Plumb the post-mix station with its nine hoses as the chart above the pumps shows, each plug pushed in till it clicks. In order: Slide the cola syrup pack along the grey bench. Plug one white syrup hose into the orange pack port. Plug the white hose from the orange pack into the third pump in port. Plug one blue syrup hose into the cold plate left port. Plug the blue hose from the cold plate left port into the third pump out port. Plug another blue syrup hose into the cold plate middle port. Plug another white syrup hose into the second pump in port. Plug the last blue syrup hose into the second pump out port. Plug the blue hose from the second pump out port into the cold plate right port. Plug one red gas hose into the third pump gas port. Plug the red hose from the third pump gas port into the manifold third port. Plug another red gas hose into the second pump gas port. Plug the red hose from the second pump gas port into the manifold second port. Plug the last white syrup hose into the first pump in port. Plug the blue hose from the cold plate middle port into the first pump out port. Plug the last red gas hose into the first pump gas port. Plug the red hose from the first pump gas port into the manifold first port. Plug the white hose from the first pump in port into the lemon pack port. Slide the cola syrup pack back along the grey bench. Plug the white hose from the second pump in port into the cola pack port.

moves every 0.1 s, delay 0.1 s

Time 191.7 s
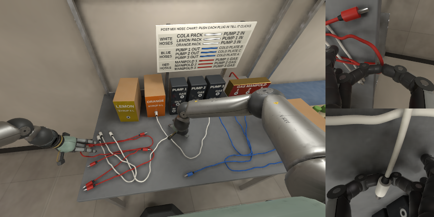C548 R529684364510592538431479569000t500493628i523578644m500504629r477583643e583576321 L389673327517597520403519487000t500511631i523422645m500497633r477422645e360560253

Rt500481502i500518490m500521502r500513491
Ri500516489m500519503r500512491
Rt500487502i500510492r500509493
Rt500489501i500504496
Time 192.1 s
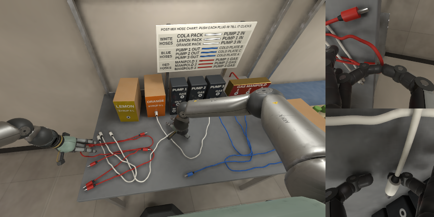C548 R529684364510592538431479569026t500479628i523597634m500522631r477599632e583576321 L389673327517597520403519487000t500511631i523422645m500497633r477422645e360560253

Rt500490502i500503498
hold
Ri500504496
Ri500504496
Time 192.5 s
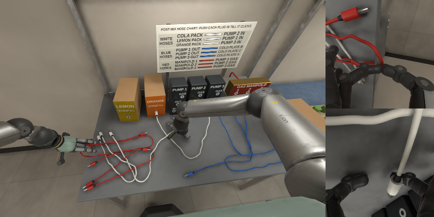C548 R529684364510592537431480569035t500472628i523599632m500525631r477602629e582576321 L389673327517597520403519487000t500511631i523422645m500497633r477422645e360560253

Ri500503497
Rt500496503
hold
Rt500497503
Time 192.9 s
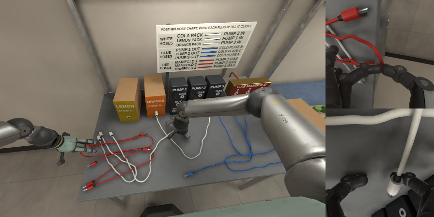C548 R529684364510592537431480569036t500472628i523602629m500525631r477602629e582576321 L389673327517597520403519487000t500511631i523422645m500497633r477422645e360560253

Rt500497503
hold
Rt500498503
hold
Rt500498503
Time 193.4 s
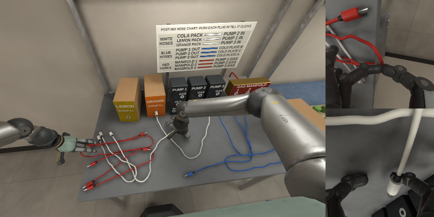C548 R529684364511592537431480569035t500472629i523602629m500525631r477602629e582576321 L389673327517597520403519487000t500511631i523422645m500497633r477422645e360560253

hold
hold
Rt500498503
hold
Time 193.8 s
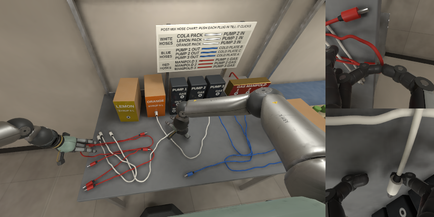C548 R529684364511592537431480569035t500473629i523602629m500525631r477602629e582576321 L389673327517597520403519487000t500511631i523422645m500497633r477422645e360560253

hold
R501502500t500494502m500504500
R500502501t500489502m500507500
R499501502t500484507m500510505
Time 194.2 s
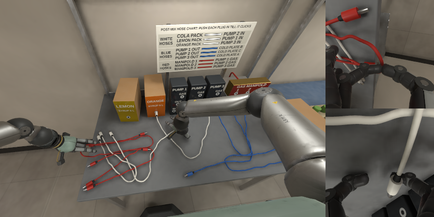C548 R529683364511592537431480569035t500473629i523602629m500525631r477602629e582576321 L389673327517597520403519487000t500511631i523422645m500497633r477422645e360561253

R499501501t500479512m500512509
R500501501t500474514m500512513
R501502500t500476513
R502501499t500480509
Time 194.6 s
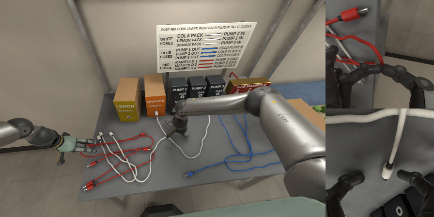C548 R528682366511592537431480569058t500464636i523602629m500539640r477602629e581575322 L389673327517597520403519487000t500511631i523422645m500497633r477422645e360561254

R502498497t500484505e500496501
R501495496t500487502m500500501
R498490496t500491499
R497487495t500499497
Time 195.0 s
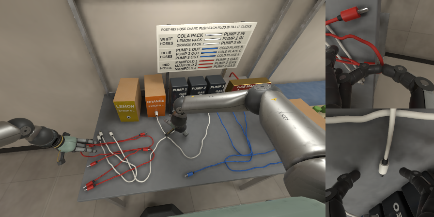C548 R526679365511592537431481569073t500453645i523602629m500543645r477602629e580573322 L389674327517597520403519487000t500511631i523422645m500497633r477422645e360561253

R496485496t500505498
R498491498t500506500
hold
Rt500503501
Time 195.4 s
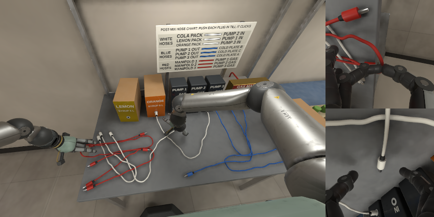C548 R525674364510592537431480569073t500452643i523602629m500543645r477602629e580571323 L389673327517597520403519487000t500511631i523422645m500497633r477422645e360560253

hold
hold
Rt500502498m500498498
Rt500505493m500495493
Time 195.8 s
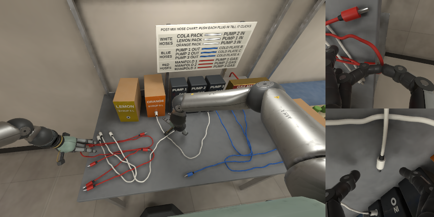C548 R525674364510592537431480569071t500455644i523602629m500543645r477602629e580571322 L389673327517597520403519487000t500511631i523422645m500497633r477422645e360560253

Rt500509489m500492489
Rt500510487m500491487
Rt500510490m500490491
Rt500507494m500490495
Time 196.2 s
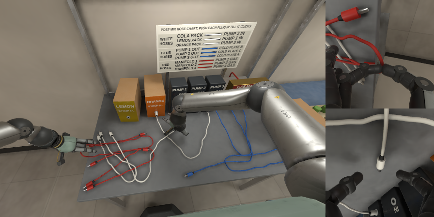C548 R525674364510592537431480569053t500463635i523602629m500534635r477602629e580571322 L389673327517597520403519487000t500511631i523422645m500497633r477422645e360560253

Rm500490499
Rt500502500m500495500
Rt500503501m500495500
Rt500505502
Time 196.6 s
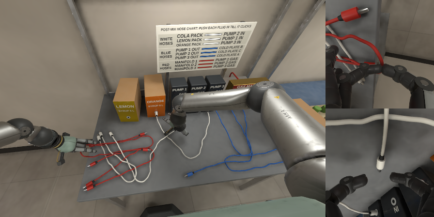C548 R525674364510592537431480569035t500471627i523602629m500523631r477602629e580571322 L389673327517597520403519487000t500511631i523422645m500497633r477422645e360560253

Rt500505500m500497499
Rt500510497i500497503m500487494r500496503
Rt500501500i500501500m500499500r500500499
Rt500501500i500501500m500498500r500501499
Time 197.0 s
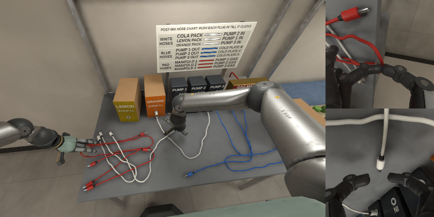C548 R525674364510592537431480569025t500476628i523602629m500518629r477602630e580571322 L389673327517597520403519487000t500511631i523422645m500497633r477422645e360560253

Rt500499501m500506503
Rt500500501
hold
hold
